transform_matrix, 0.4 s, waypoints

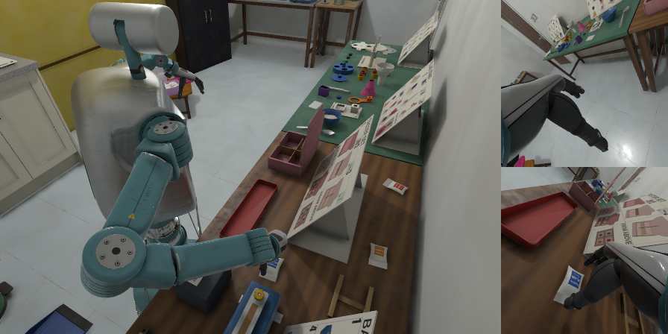R 232 -458 42, 0 0 -100, 90 44 0, 54, tips 16 0 125, 15 93 126, 6 44 74. L 348 448 138, 0 0 -100, -100 0 0, 96, tips 15 12 123, 21 -106 124, 4 -106 125. Base. Camera -34 -829 772, 37 67 -65, 87 -50 -2
right matrix: -0.436 0.900 -0.003 0.232 0.900 0.436 -0.001 -0.458 0.001 -0.003 -1.000 0.042; gripper: 0.054; thumb: 0.016 0.000 0.125; index: 0.015 0.093 0.126; middle: 0.006 0.044 0.074
left matrix: 0.000 -1.000 0.001 0.348 -1.000 0.000 0.000 0.448 0.000 -0.001 -1.000 0.138; gripper: 0.096; thumb: 0.015 0.012 0.123; index: 0.021 -0.106 0.124; middle: 0.004 -0.106 0.125
base: 0.000 0.000 0.000

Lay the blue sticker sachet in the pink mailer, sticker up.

right matrix: -0.440 0.898 0.007 0.232 0.898 0.440 0.010 -0.459 0.006 0.011 -1.000 0.020; gripper: 0.051; thumb: 0.016 -0.003 0.124; index: 0.016 0.095 0.126
